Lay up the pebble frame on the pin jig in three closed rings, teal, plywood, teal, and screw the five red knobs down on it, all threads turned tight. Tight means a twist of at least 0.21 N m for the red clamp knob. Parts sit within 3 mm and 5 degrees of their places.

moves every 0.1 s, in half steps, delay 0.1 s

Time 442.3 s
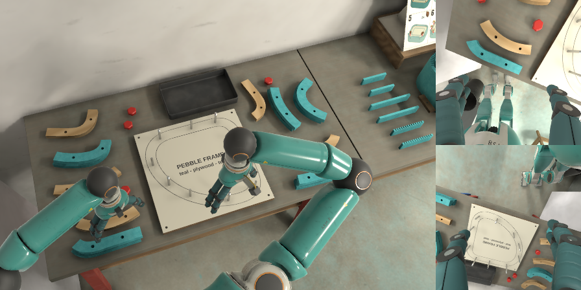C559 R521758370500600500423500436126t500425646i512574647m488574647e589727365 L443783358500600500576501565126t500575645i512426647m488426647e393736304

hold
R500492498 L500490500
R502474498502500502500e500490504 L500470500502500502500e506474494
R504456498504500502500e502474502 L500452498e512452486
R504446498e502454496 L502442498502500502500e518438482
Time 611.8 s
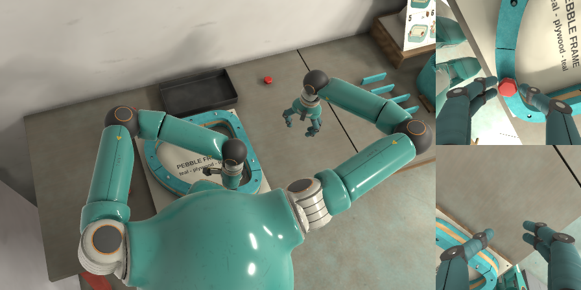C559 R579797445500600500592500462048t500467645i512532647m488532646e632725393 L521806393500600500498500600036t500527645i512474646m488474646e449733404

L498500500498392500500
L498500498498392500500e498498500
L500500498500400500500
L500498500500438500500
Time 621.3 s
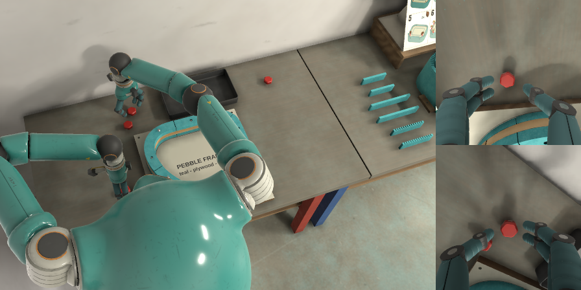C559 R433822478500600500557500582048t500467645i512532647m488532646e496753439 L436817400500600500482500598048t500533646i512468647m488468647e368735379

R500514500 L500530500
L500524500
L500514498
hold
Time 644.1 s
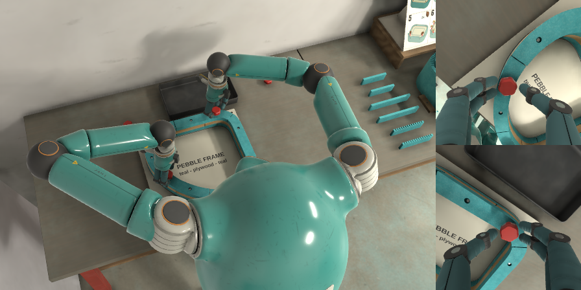C559 R510806467500600500545500589036t500473645i512526646m488526646e585746455 L472805406500600500524500597035t500527645i512474647m488474646e411723371

R502500500500384500500 L500498500500392500500
R502500500500386500500 L498500500500392500500e498502498
R502500500500386500500 L498500498500394500500
R502500502500384500500 L500500498500392498500
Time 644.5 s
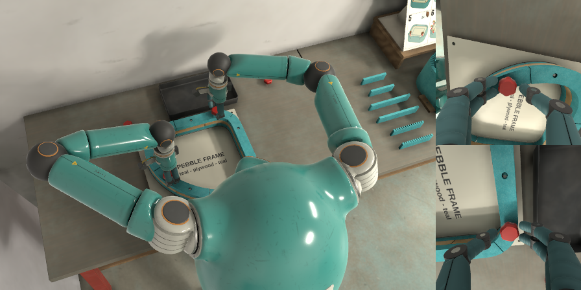C559 R510806467500600500460500592036t500473645i512526646m488526646e585744455 L472805406499600500445499584035t500527645i512474647m488474646e411724371

R502500502500384500500 L500500498500392498500e498502498
R502500502500394500500 L500500498498392500500
R500500500500434500500 L500500498498392500500
R498498500502476500500 L500500500500400500500e500502498
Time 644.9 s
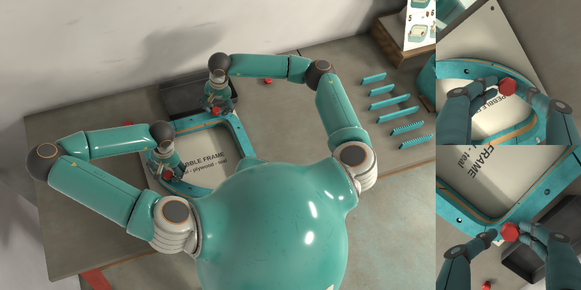C559 R511807467500600500406500535036t500473645i512526646m488526646e586743456 L472805405500600500401500516035t500527645i512474647m488474646e410725370

R500500498500496500500 L500500500500438500500
L500500500500478500500
hold
L500500500
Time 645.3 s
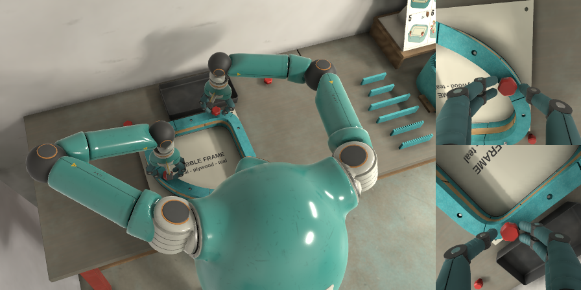C559 R511806467500600500405500530036t500473645i512526646m488526646e586743456 L472805405500600500402500478035t500527645i512474647m488474646e410725370

Rt500503500i500496500m500497500 Lt500496500i500504500m500504500
Rm500496500 Li500505500m500505500
R500500500500502500500t500504500i500496500 L500500500500502500500t500496500i500505500
R500500500500506500500t500503500i500496500m500496500 L500500500500506500500t500496500i500505500m500505500
R500500500500512500500t500503500i500495500m500496500 L500500500500512500500t500496500i500505500m500505500
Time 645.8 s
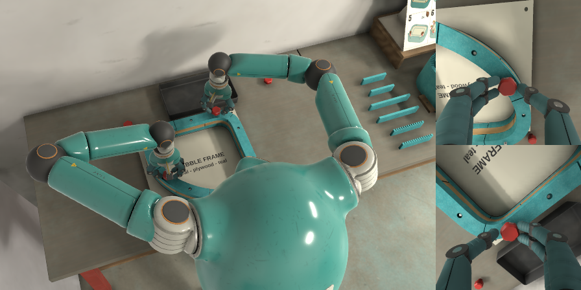C559 R511806467500600500405500531030t500476645i512522646m488523646e586743456 L472805405500600500402500479028t500523645i512478647m488478646e410725370

R500500500500528500500t500503501i500501500m500501500 L500500500500528500500t500501500i500501500m500501500
R500502500500550500500t500503501i500501500m500501500 L500500500500550500500t500493498i500506498m500505498
R500502500500578500500t500503499i500496499m500496499 L500500502500578500500t500485494i500512495m500511496
R498500500500600500500t500510496i500488497m500489497 L500500502500602500500t500479491i500516494m500516494e502492502
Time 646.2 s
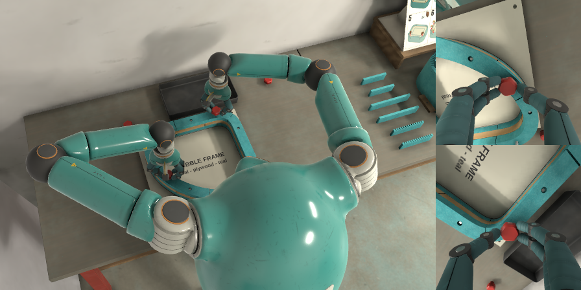C559 R511806467500600500414500551027t500479646i512522647m488523647e586743456 L472805405500600500400500501025t500522645i512480647m488480647e410725370

R498500500500610500500t500518492i500482494m500484495 L500500502502612500500
R498500500500612500500t500520492i500482494m500484495 L500500502502614500500t500480492i500516495
R498500500500614500500t500521491m500484495 L502498502500614500500i500516494e502492504
R498500500500614500500 L502500502500614500500
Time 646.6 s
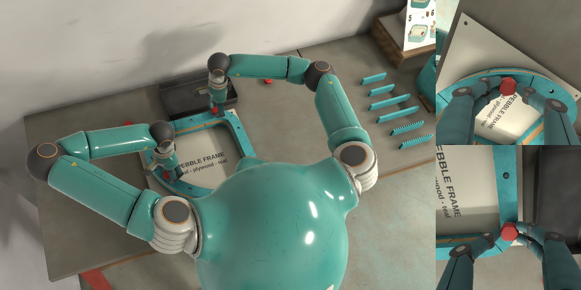C559 R510807467500600500477500597023t500480645i512519646m488520646e585744456 L472805406500600500432500574022t500520645i512481646m488481646e410724370

R498500500500612500500e500514498 L502500500502614500500
R498500500500612502500 L502498500502614500500
R498500502500614502500 L502500500500614502500e504492506
R500500502500614500500 L502500500500614502500
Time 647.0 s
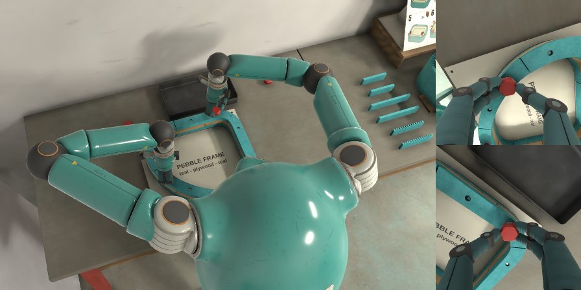C559 R510807467499600500559500581023t500480645i512519646m488519646e585746455 L472805406500600500512500599022t500520645i512481646m488481646e411723371

R500500502500612500500 L502500500500614500500
R500500502500612500500 L502500498500614500500
R500500502500612500500 L502500498502614500500e502492500
R500500502500614500500 L502500498500614500500
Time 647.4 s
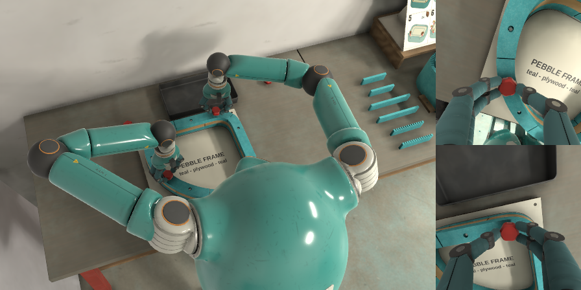C559 R510807467500600500598500519023t500480645i512519646m488519646e584748455 L472805406499600500577501563022t500520645i512481646m488481646e411723372

R502500502500614502500 L500500498500614500500
R502500502500612502500 L500500498500614500500
R502500502500612500500e500518498 L500500498500614500500e500492500
R504500502500614500500 L500500498500614500500
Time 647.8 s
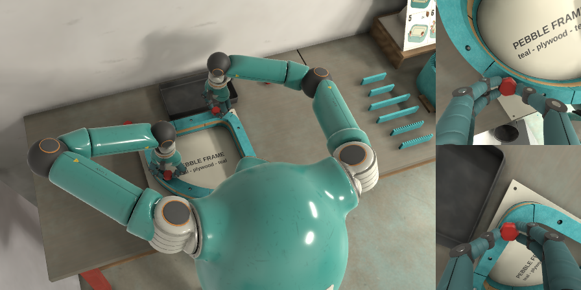C559 R510807467499600500571501430023t500480645i512519646m488519646e585750454 L473805405499600500596501472022t500520645i512481646m488481646e411722372

R504500502500614500500 L500500498500614500500
R504500502500612500500 L500500498500614500500e500492498
R504502500500612500500 L498500498500614500500
R504502500500612500500 L498500498500614500500
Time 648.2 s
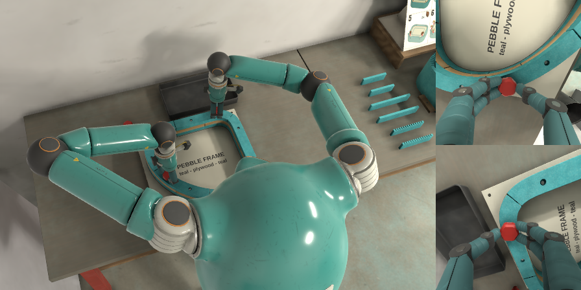C559 R510807468499600500493500400023t500480645i512519646m488519646e584754454 L473805405500600500540500408022t500520645i512481646m488481646e412720372

R504502500500612500500 L498500500500614500500
R504502500500614500500 L498500500500614500500e502492502
R504502498500614500500 L498500500500614500500
R504502498500604498500 L498498500500606502500
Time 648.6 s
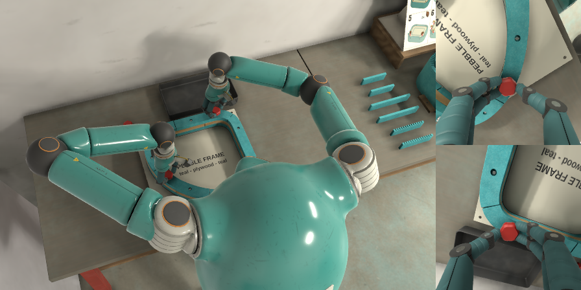C559 R510807467499600500420499440022t500480645i512519646m488520646e584757453 L472805405500600500456500410021t500520645i512481646m488481646e412719372

R504502498500564498500 L500498500500566500500
R504502500500524500500 L500500500500524500500
hold
hold
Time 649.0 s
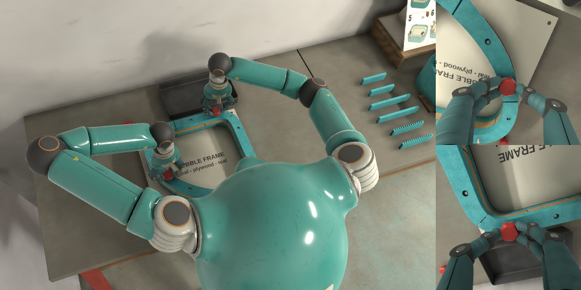C559 R510807467499600501401499486022t500480645i512519646m488520646e584760452 L472805405500600500418500443021t500520645i512481646m488481646e412719372

R502502500500496498500t500515494i500487496m500488496 L500500500500496500500t500485494i500512496m500512496
R502502500500494498500t500505498i500495499m500496499 L500498500500494500500t500495498i500504499m500504499
R502502500500484498500t500499500i500501500m500501500 L500498500500486500500t500501500i500499500m500499500
R502502500500470498500t500498500i500502500m500502500 L500500500500472500500t500502500i500498500m500498500
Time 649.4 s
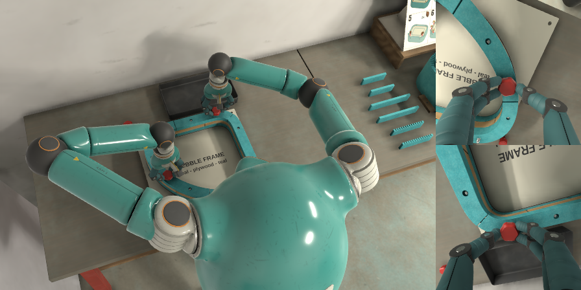C559 R510807467499600501401499485023t500480645i512520647m488520647e584760452 L472805405500600500419500442022t500520645i512481646m488480646e412719372

R502502500500436500500t500497500i500503500m500503500 L502500500500438500500t500503500i500497500m500497500e502496502
R502500502498402500500t500496500i500503500m500504500 L502500500500408500500t500504500i500496500m500497500
R500498502500386500500i500504500m500504500 L502500500500396500500m500497500
R498500500500384500500t500497500i500504499 L502500500498392500500i500497500m500498500
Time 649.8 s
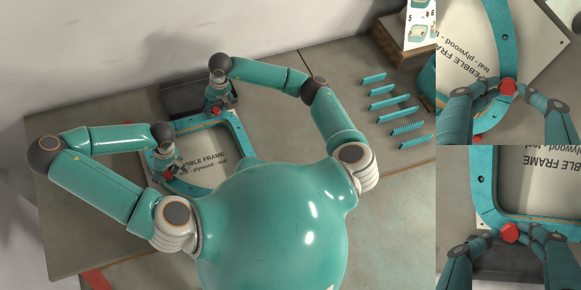C559 R511807468499600500419500442031t500476645i512524647m488524647e585757453 L472805405500600500452500412029t500524645i512478647m488477646e412719372

R496500500500384500500i500502500 L502500500500392500500t500501500e502500502
R498498502500384500500e498490502 L502500500500392500500t500501500m500499500
R498498502500384500500i500499500 L502500500500392500500i500499500
R498502500500386500500i500499500 L500502500500392498500
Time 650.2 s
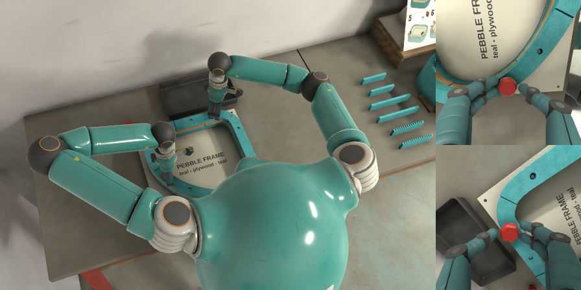C559 R510806468499600500494500400036t500474645i512527647m488526647e585754454 L473805405499600500531500405034t500526645i512475647m488475647e412720372

R496498500502386500500 L500498502500392500500e500502500
R498500498500384500500 L500500502500392500500
R498500498500384500500 L500500502500392500500
R498500498500384500500 L500500502500392500500e500502500
